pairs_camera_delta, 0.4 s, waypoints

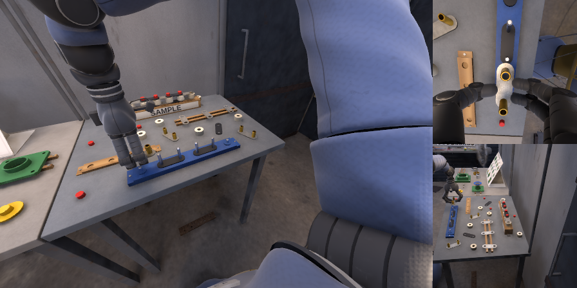R -231 36 426, 0 77 64, 45 57 -69, 24, tips 0 -25 159, 15 22 161, -15 22 160. Base. Camera 384, 0 -77 -64

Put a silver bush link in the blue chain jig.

position x=+19 y=+6 z=+15 grip=-15 thumb thumb_x=+0 thumb_y=+9 thumb_z=-5 index index_x=+0 index_y=-7 index_z=-3 middle middle_x=+0 middle_y=-7 middle_z=-3 | base forward=+0 left=+0 turn_left=+0.0
